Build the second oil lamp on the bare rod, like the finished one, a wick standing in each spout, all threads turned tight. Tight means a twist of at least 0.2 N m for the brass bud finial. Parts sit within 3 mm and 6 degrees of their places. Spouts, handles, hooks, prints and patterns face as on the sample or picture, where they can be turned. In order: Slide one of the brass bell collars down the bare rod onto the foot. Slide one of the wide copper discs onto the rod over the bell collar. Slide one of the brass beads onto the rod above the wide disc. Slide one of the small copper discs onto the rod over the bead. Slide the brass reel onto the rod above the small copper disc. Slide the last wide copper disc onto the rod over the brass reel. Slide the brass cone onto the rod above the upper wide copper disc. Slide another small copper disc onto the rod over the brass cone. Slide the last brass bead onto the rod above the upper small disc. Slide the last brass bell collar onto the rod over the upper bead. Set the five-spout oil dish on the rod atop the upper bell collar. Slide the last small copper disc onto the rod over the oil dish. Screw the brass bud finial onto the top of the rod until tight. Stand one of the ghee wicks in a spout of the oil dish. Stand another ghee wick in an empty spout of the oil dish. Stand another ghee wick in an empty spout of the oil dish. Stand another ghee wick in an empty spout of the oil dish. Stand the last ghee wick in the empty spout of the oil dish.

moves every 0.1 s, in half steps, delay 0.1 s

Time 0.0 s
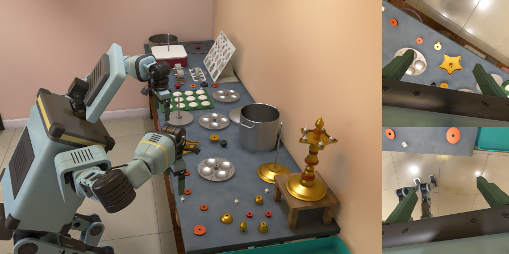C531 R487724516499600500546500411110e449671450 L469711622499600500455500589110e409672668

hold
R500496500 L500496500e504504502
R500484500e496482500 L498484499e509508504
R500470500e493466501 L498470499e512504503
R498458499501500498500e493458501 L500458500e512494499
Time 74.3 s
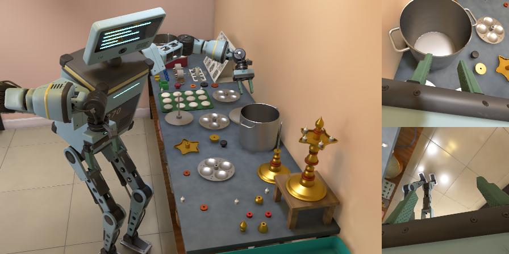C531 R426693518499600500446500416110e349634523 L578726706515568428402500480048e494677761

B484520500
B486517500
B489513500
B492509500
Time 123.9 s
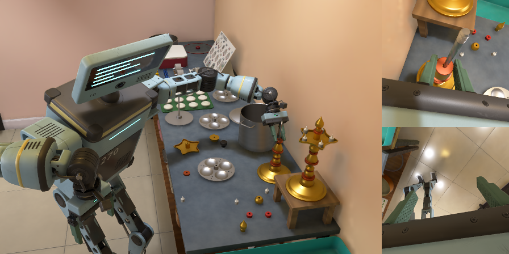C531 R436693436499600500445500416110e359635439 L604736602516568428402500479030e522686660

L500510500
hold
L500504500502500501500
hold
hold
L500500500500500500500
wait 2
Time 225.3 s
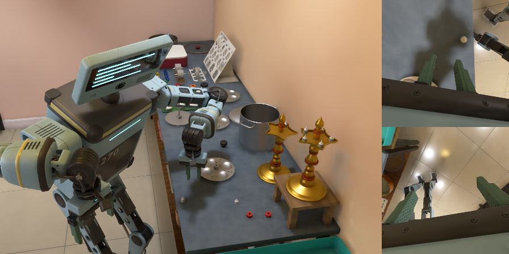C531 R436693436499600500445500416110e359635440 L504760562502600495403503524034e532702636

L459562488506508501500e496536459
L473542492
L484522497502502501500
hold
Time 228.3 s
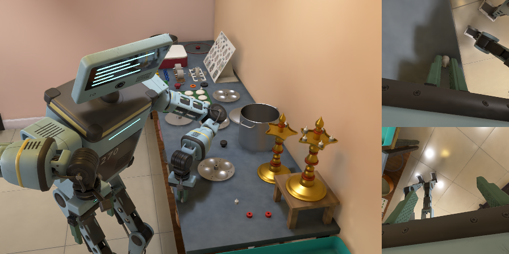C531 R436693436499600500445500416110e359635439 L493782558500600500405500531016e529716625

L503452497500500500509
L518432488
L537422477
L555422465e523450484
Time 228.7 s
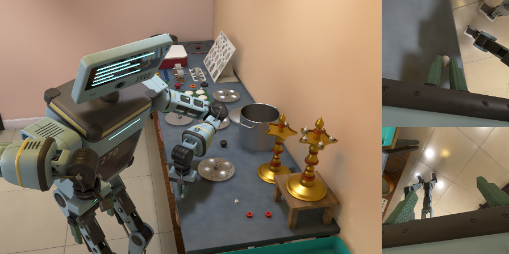C531 R436693436499600500445500416110e359635439 L496770556500600500405500531016e532709624

L566430459e520450480
L575434463
L579436474
L583438491
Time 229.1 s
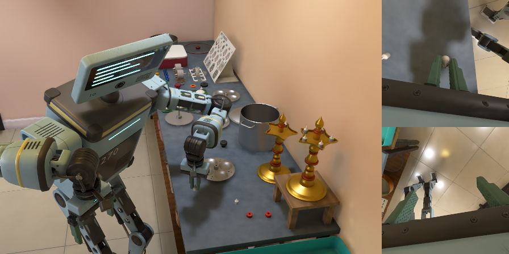C531 R436693436499600500445500416110e359635439 L509756549500600500405500531016e535701621

L587440506
L588446519
L587450530
L588452539
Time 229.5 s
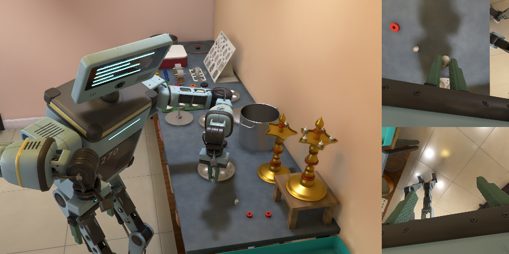C531 R436693436499600500445500416110e359635439 L528743549500600500405500531016e536693626

L585454544
L584456546
L586458547
L586458549
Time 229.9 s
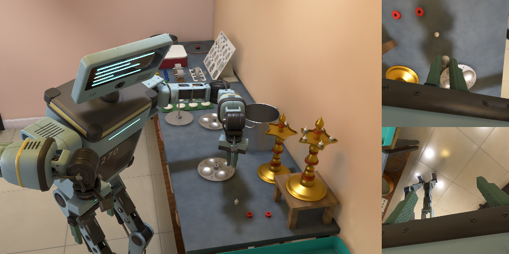C531 R436693436499600500445500416110e359635439 L547733558500600500405500531016e535687634

L583458550
L585458551e497474512
L586458549
L586458549
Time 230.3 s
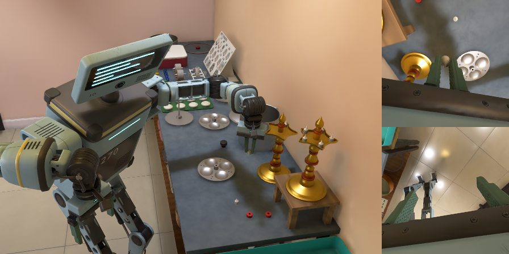C531 R436693436499600500445500416110e359635439 L566723569499600499405500531016e534683638

L584460548
L584458548
L584458548
L582460547
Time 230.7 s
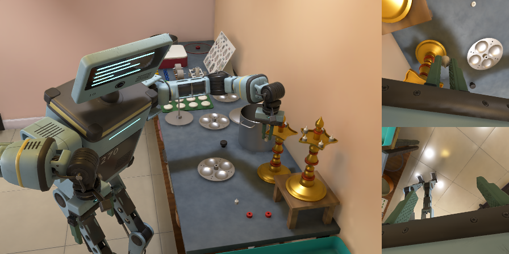C531 R436693436499600500445500416110e359634439 L587713581499600499405499531016e535677634

L576466545
L559488535
L539514522
L520532509
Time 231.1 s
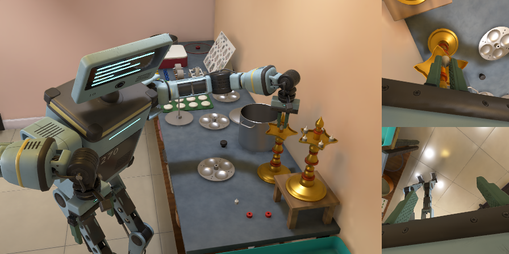C531 R436693436499600500445500416110e359634439 L601708590499600499405500531016e537674627

L508538501
L502524501
L498510499
hold
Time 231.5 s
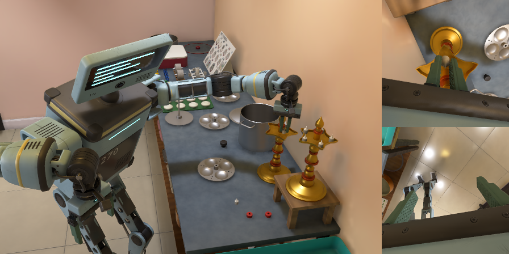C531 R436693436499600500445500416110e359634439 L603714591500600499405500531016e537676627

hold
L502512501
L501526503
L501528503
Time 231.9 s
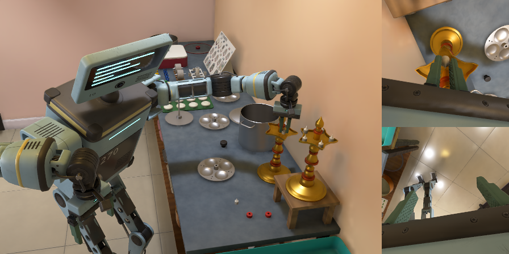C531 R436693436499600500445500416110e359634439 L603715591500600499405500531016e537676627

L500522500
L500518500
L500514500
L500510500
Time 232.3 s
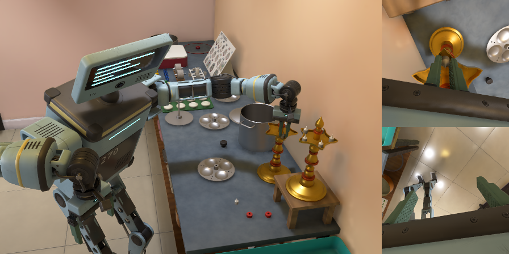C531 R436693436499600500445500416110e359634439 L603721591500600499405500531016e537679628

L500508500502500501511
hold
L499506502
hold
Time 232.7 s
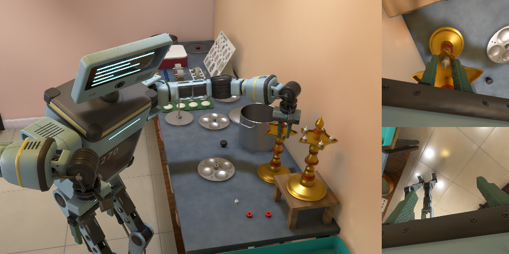C531 R436693436499600500445500416110e359634439 L603721591500600500405500531027e537679628

hold
hold
L500484500
L496464498500498500507
L484460493496494498500
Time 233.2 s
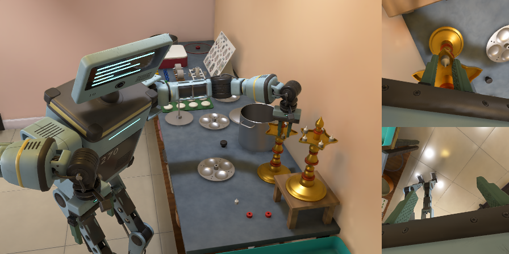C531 R436693436499600500445500416110e359635439 L603718591500600500405500530033e537678628

L468474484492490499500
L445494471486484498500
L426512460482476496500
L412520457479472497500
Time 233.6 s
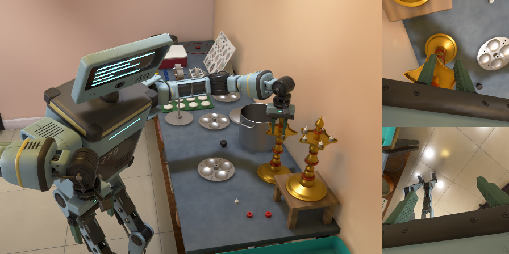C531 R436693436499600500445500416110e359634439 L594715586502600492402504521034e535678635

L408522455478472499500
L412530452478472499500e472510558
L419540451477470498500
L426552454477470498500
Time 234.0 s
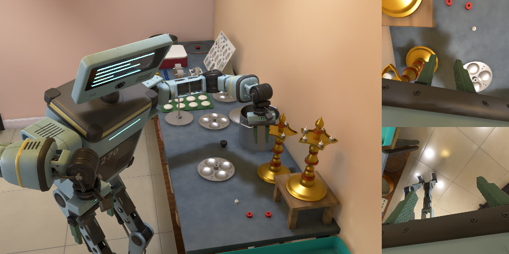C531 R436693436499600500445500416110e359635439 L572722575508597477400507495034e527683652

L436562456477470497500
L449576458477472497500
L458584462479474497500
L467588466481476498500
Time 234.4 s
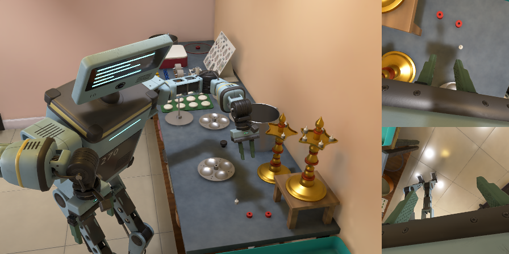C531 R436693436499600500445500416110e359635439 L560738566517592464404507472034e523688658

L473592468481476498500
L479594469481476498500
L481594470482478496500
L482592472484478497500
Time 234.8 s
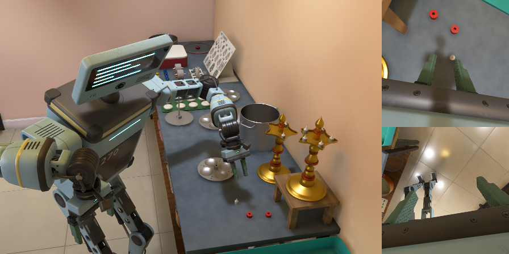C531 R436693436499600500445500416110e359635439 L556756560525587457410504457034e523694657

L483586475486480498500e500542480
L487566479488484497500e499534482
L490544487492490499500
L495522496496494500500
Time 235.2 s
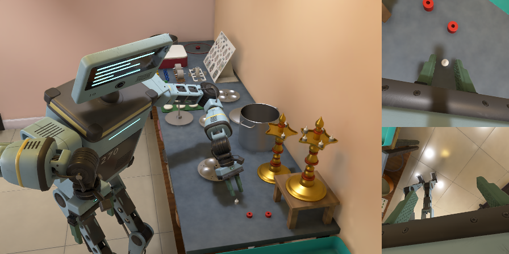C531 R436693436499600500445500416110e359634440 L552773555532582452417501445034e522703654

hold
hold
L502500501
L503504499
L504516491
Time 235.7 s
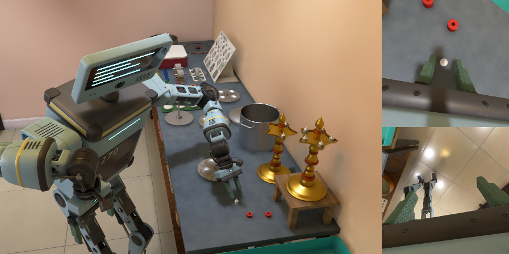C531 R436693436499600500445500416110e359635439 L552774554533581452418500443034e522705653

L506530485
L505532489501500498500
L501524498
L500512500
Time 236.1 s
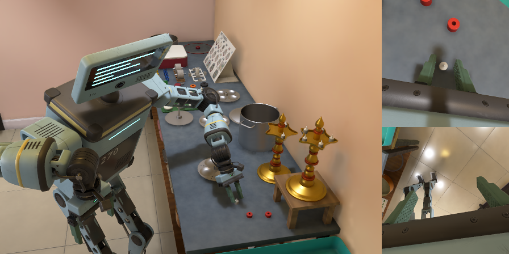C531 R436693436499600500445500416110e359635439 L553780552534581452418501443034e522709650

hold
hold
L500500500500500500497
L499500502500500500496
